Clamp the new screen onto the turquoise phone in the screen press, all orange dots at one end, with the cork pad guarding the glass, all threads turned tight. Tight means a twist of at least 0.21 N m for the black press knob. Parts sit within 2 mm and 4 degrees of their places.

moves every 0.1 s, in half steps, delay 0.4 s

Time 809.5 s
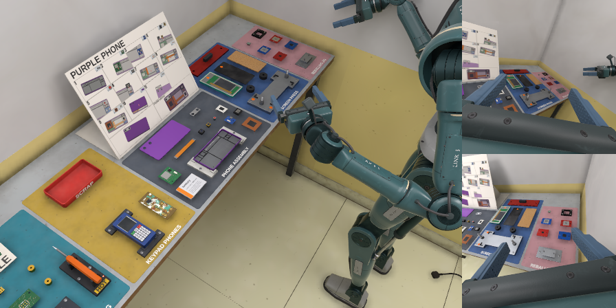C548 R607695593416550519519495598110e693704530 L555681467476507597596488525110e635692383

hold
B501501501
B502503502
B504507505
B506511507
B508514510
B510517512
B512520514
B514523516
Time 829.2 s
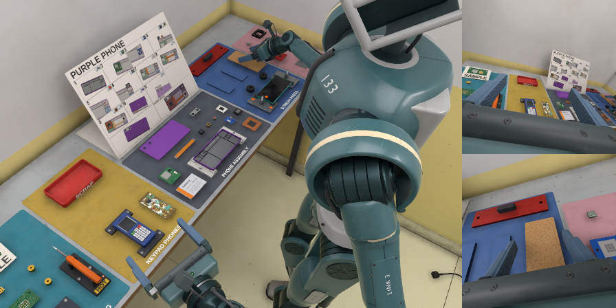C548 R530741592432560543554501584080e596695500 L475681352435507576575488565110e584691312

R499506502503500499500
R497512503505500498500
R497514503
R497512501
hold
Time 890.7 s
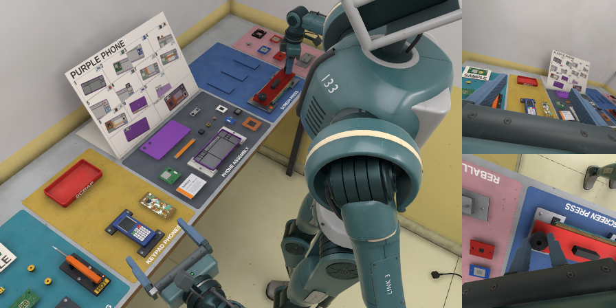C548 R570737567501600500467500406029e621676513 L475681352435507576575488565110e584691312

R497500501497614501500
R497500501499616502500
R497498501499616502500
R497498501499612502500
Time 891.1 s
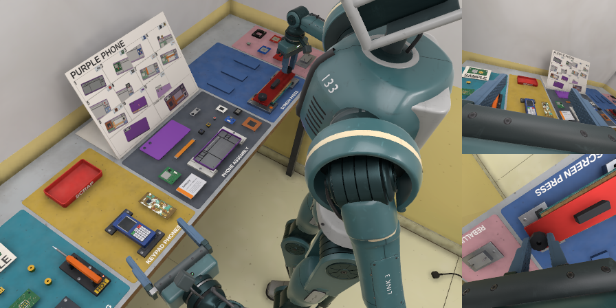C548 R570737567500600499411500454029e616684508 L475681352435507576575488565110e584691312

R497498501500614500500
R497498503500616500500
R499498504500616500500
R499498504500616500500
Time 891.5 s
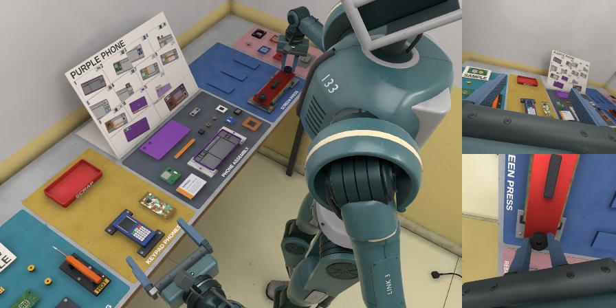C548 R570737567499600499412500547029e607691502 L475681352435507576575488565110e584691312

R499498504500614500500e446518483
R499498504500612500500
R499498504500614500500
R499498504500614500500
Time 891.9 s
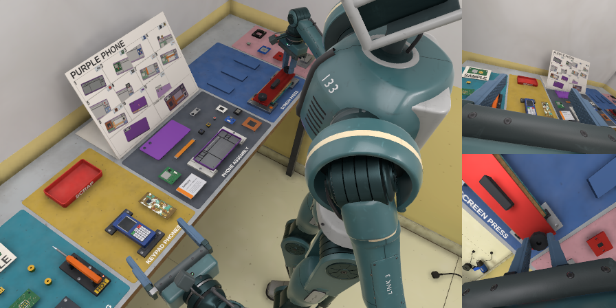C548 R570738567499600500468500595029e595697497 L475681352435507576575488565110e584691312

R499498504500606500500e443500493
R499498504500568500500
hold
hold
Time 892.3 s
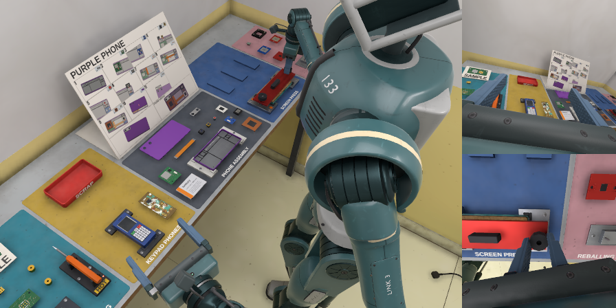C548 R570738567500600501551499586029e582699494 L475681352435507576575488565110e584691312

hold
R499498504500500500514
hold
hold
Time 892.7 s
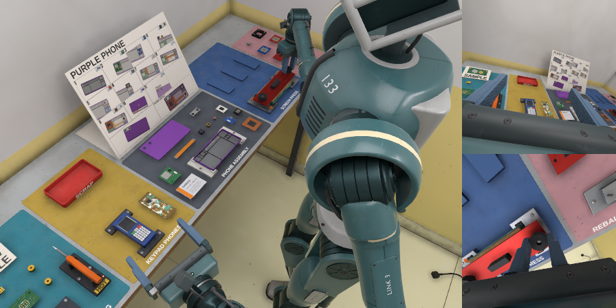C548 R570738567500600501581499559029e578699493 L475681352435507576575488565110e584691312

hold
R500500500502472501500
R500500500502424501500
R502500501500392500500
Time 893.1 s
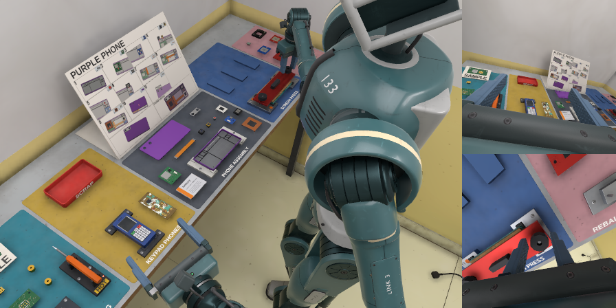C548 R570737567500600501581499559043e578699494 L475681352435507576575488565110e584691312

R502500501500384500500e571492516
R500500500500382500500
R501500498500380500500
R499500497499380502500
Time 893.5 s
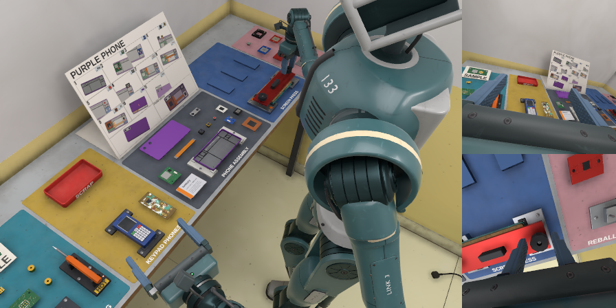C548 R570737567500600501534499594043e585699495 L475681352435507576575488565110e584691312

R500500500499382502500
R500500500500382500500
R500500500500382500500
R501500498499382502500
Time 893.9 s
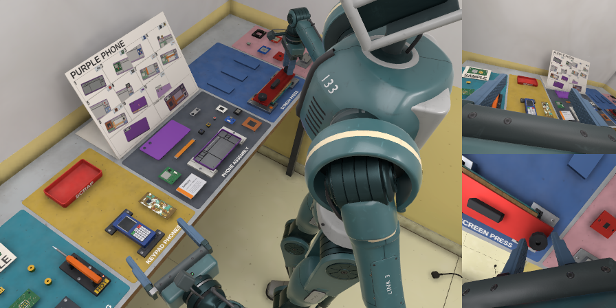C548 R570737567499600500457499590043e599696499 L475681352435507576575488565110e584691312

R501500498499382502500
R500500500499382502500
R500500500500380500500
R502500501500382500500
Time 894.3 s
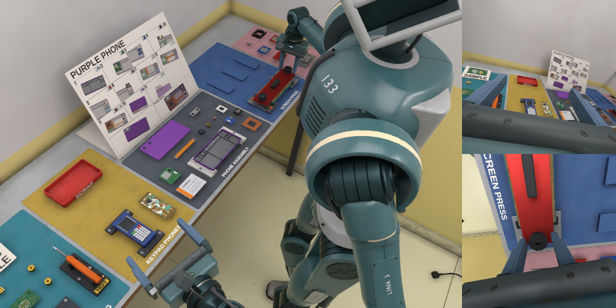C548 R570737567499600499403500523043e610689504 L475681352435507576575488565110e584691312

R500500500499380502500
R500500500499382502500
R500500500500382500500
R501500498500382500500
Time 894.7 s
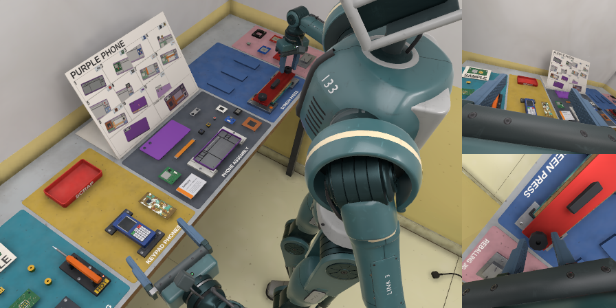C548 R570737567501600499421500438043e617681510 L475681352435507576575488565110e584691312

R503500499499382502500
R502500501499380502500
R499500502501382503500
R499500502501382503500
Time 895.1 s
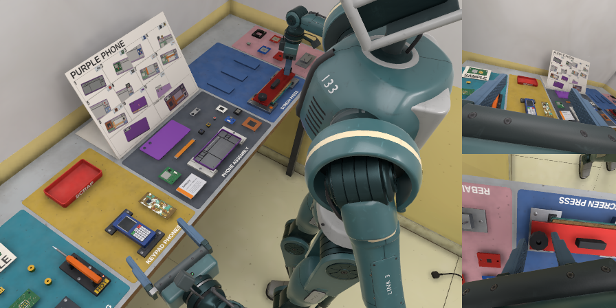C548 R570737567502600499498499400043e622673515 L475681352435507576575488565110e584691312

R500500500500382500500
R500500500500380500500
R500500500500380500500
R500500500499382502500
